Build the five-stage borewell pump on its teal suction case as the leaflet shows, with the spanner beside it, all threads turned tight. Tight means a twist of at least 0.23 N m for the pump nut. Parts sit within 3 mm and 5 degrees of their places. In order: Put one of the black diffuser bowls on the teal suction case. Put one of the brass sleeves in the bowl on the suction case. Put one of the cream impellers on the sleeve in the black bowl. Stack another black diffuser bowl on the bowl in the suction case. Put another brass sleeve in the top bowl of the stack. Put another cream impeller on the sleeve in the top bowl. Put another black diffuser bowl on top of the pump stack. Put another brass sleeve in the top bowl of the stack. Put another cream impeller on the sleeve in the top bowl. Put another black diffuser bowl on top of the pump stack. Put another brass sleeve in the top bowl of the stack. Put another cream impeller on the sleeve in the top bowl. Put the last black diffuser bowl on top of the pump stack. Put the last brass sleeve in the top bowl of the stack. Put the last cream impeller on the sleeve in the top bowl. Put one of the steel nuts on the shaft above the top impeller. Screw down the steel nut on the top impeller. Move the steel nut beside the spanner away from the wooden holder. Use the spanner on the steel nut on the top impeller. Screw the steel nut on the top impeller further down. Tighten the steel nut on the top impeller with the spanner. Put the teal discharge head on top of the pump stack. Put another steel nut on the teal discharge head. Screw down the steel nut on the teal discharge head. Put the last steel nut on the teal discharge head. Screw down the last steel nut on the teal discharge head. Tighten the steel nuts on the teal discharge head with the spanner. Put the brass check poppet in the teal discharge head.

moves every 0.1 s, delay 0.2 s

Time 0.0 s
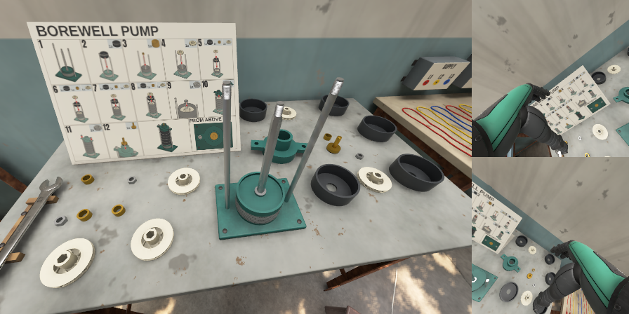C546 R555475314500600499488500599096t515488623i521606624m504606625r487607622l472604602e606490260 L466478317500600500512500401096t515512623i521394624m504394625r487393622l472396602e414480250 E493532

hold
R500497499 L500496499e500501504
R500490497e498497507 L501489497e501501511
R500481496501500500500e497491511 L501481496501500500500e502497514
R501474497e495485510 L501475497e505492514
R501470497e493478506 L500470498e509488512
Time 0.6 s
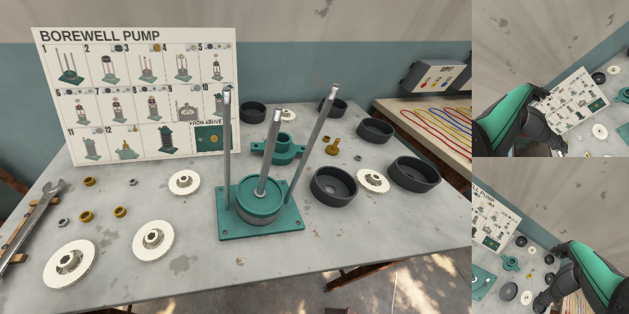C545 R555475314500600500488500599096t515488623i521606624m504606625r487607622l472604602e606491262 L466478317500600501512501401096t515512623i521394624m504394625r487393622l472396602e414482253 E493532

R500472499e494478503 L500473499e509486509
R499477500e497478499 L500477500e506486506
R499479501e499479498 L501480501e506485504
R500479501e499479498 L500480501e506486504
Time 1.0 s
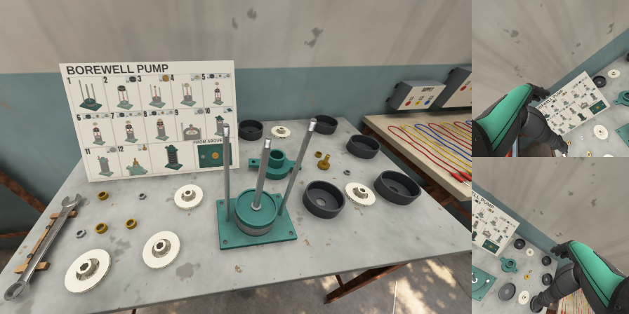C542 R554476320500600500487500599096t515488623i521606624m504606625r487607622l472604602e602495271 L465479323501600501513501401096t515512623i521394624m504394625r487393622l472396602e417490264 E493532

R500478502e498479499 L500479501e507486504
R500479502e498480499 L500479501e507485504
R500482502e499481499 L500482502e505485502
R500488502e502484498 L500488503e501486500
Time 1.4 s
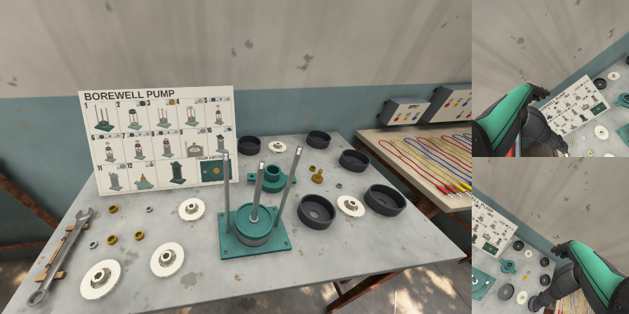C540 R553478325500600500487500599096t515488623i521606624m504606625r487607622l472604602e601498275 L464481327500600501513501401096t515512623i521394624m504394625r487393622l472396602e418495269 E493532

R499495503499500500500e502491499 L500495503499500500500e499492500
hold
R500501501
L500500500
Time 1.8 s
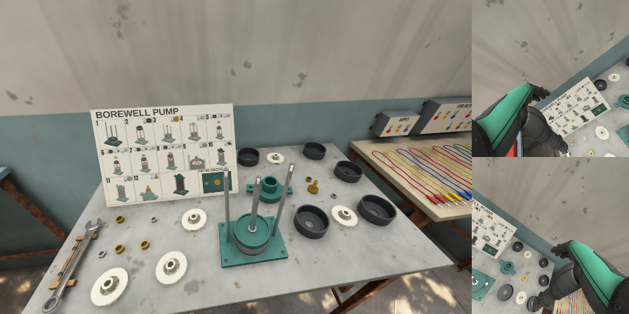C538 R553483329500600499487501599096t515488623i521606624m504606625r487607622l472604602e601500278 L464486332501600500513500401096t515512623i521394624m504394625r487393622l472396602e419499273 E493532

hold
hold
L499500499500501500500
L495505501499503498500
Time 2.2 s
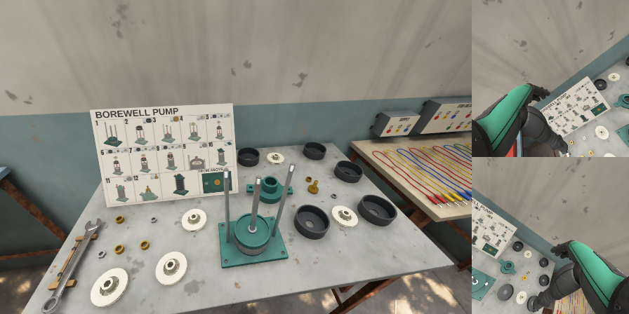C538 R553483329500600499487501599096t515488623i521606624m504606625r487607622l472604602e601500278 L464486331501600500513500401096t515512623i521394624m504394625r487393622l472396602e419499273 E493532

L490512504497505496500
L484519505494507493500
L480526505493510491500
L475531504493512488500
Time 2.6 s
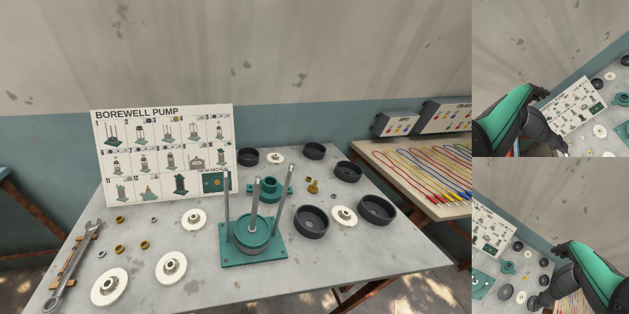C538 R553483329500600499487501599096t515488623i521606624m504606625r487607622l472604602e601500278 L461489332504600497508497400096t515512623i521394624m504394625r487393622l472396602e416501273 E493532

L470536502493513486500
L466539499494513485500
L463541494495513484500
L461542489496512484500
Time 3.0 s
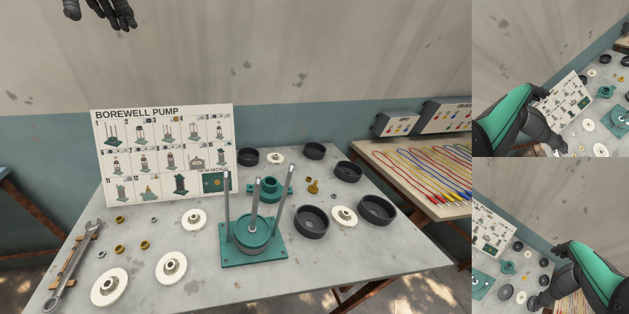C538 R553483329500600499487501599096t515488623i521606624m504606625r487607622l472604602e601500278 L450505333522596485487487402096t515512623i521394624m504394625r487393622l472396602e402518272 E493532

L460541484497511484500
L461538480499509486500
L463534476501508487500
L467529473502506489500
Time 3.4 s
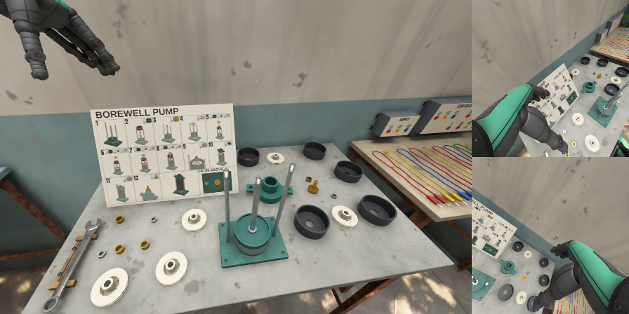C538 R553483329500600499487501599096t515488623i521606624m504606625r487607622l472604602e601500278 L434521327539589477469489406096t515512623i521394624m504394625r487393622l472396602e388536260 E493532

L471524472502505492500
L477519472502504494500
L482515474502504496500e488508464
L487512477501504497500e491503468
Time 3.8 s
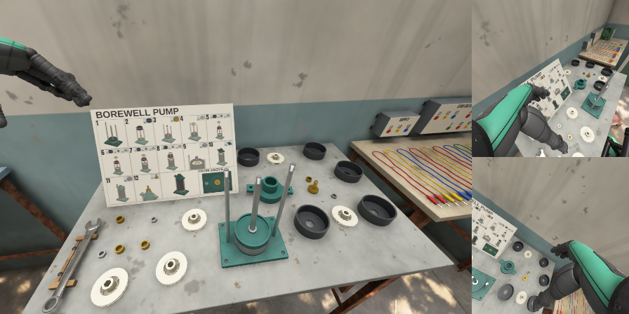C538 R553483329500600499487501599096t515488623i521606624m504606625r487607622l472604602e601500278 L424531317547585477462496408096t515512623i521394624m504394625r487393622l472396602e380543246 E493532

L492509481501503498500e493499472
L495505485501502499500
L497503488501502500500
L498501493
